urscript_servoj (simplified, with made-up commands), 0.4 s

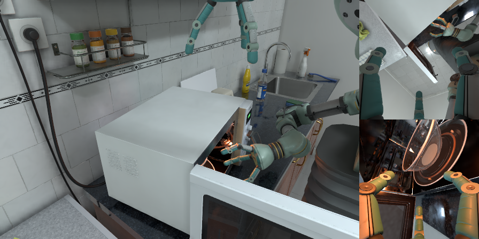R joints 59 7 -94 123 18 -89 -80, 429 189 157, 68 66 -32, -23 -21 -95, 113, tips 0 -65 147, 56 32 147, -56 32 147. L joints -16 146 41 69 -103 151 -133, 390 339 583, 0 0 -100, 0 -100 0, 142, tips 0 82 147, 71 -41 147, -71 -41 147. Torso joints 445. Camera 155 792 675, 56 -69 -46, -78 -63 -2
right: servoj([1.0257, 0.1204, -1.6392, 2.1390, 0.3122, -1.5537, -1.3932])
right: rq_move(52)
right: set_thumb([0.000, -0.065, 0.147])
right: set_index([0.056, 0.032, 0.147])
right: set_middle([-0.056, 0.032, 0.147])
left: servoj([-0.2794, 2.5537, 0.7070, 1.2114, -1.7908, 2.6386, -2.3179])
left: rq_move(0)
left: set_thumb([0.000, 0.082, 0.147])
left: set_index([0.071, -0.041, 0.147])
left: set_middle([-0.071, -0.041, 0.147])
set_torso([0.445])

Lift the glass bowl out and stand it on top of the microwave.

right: servoj([0.9204, -0.0302, -1.4922, 2.0098, 0.4681, -1.9096, -1.3200])
right: rq_move(51)
right: set_index([0.056, 0.033, 0.147])
right: set_middle([-0.056, 0.033, 0.147])
left: servoj([-0.2798, 2.5551, 0.7077, 1.2106, -1.7904, 2.6391, -2.3175])
